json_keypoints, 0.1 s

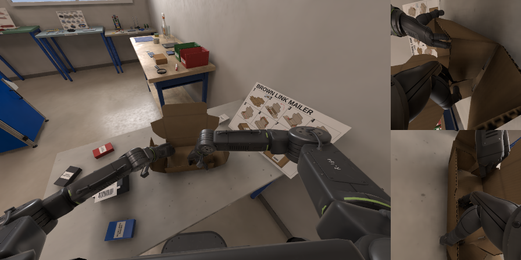R 425 -43 33, -19 -30 -93, 52 77 -36, 81, tips 13 -6 103, 18 90 104, 3 90 105, -10 90 102, -23 88 86. L 516 109 45, 70 7 -71, -10 100 0, 0, tips 13 -32 89, 16 -44 91, 6 -38 53, -9 -36 47, -18 -35 43. Base. Camera 130 -5 610, 68 -5 -74, -7 -100 0
{"right": {"points": [448.3, -6.6, 144.7, 398.9, -81.6, 50.6, 451.6, -3.9, 14.7], "thumb": [13.3, -6.3, 103.3], "index": [17.7, 89.5, 104.1], "middle": [3.2, 89.8, 105.4], "ring": [-10.1, 89.6, 102.4], "little": [-23.2, 88.2, 85.5]}, "left": {"points": [432.3, 100.3, 130.0, 515.5, 118.5, 44.9, 517.5, 98.6, 45.0], "thumb": [13.2, -32.5, 89.2], "index": [16.2, -44.1, 90.6], "middle": [5.5, -38.0, 52.9], "ring": [-9.0, -35.9, 47.0], "little": [-18.2, -34.7, 43.0]}, "base": [0.0, 0.0, 0.000]}

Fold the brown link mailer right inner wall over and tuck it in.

{"right": {"points": [449.7, -5.5, 136.2, 398.4, -82.6, 44.8, 450.1, -5.5, 6.1], "thumb": [12.5, -5.6, 103.2], "index": [17.2, 89.8, 104.1], "middle": [3.1, 103.7, 102.3], "little": [-23.2, 88.4, 85.8]}, "left": {"points": [417.0, 98.3, 111.5, 515.0, 118.0, 44.4, 517.0, 98.1, 44.4], "thumb": [18.9, -53.6, 74.1], "index": [21.1, -24.4, 69.8], "ring": [-8.7, -35.8, 47.0], "little": [-17.9, -34.7, 43.0]}}
